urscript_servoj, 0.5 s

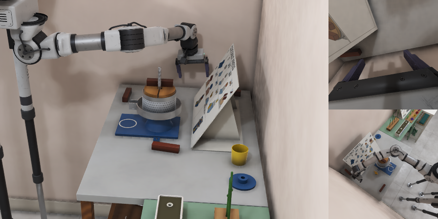R joints 0 98 -105 70 -79 62 158, 797 399 91, 13 24 -96, -99 2 -13, 110. Torso joints 649. Base. Camera 945 -1577 961, -12 88 -47, 99 15 2
servoj([0.0064, 1.7120, -1.8413, 1.2201, -1.3733, 1.0907, 2.7609])
rq_move(0)
set_torso([0.649])
set_base([0.000, 0.000, 0.0000])

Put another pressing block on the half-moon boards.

servoj([-0.0109, 1.7068, -1.8478, 1.2046, -1.3858, 1.0778, 2.7738])
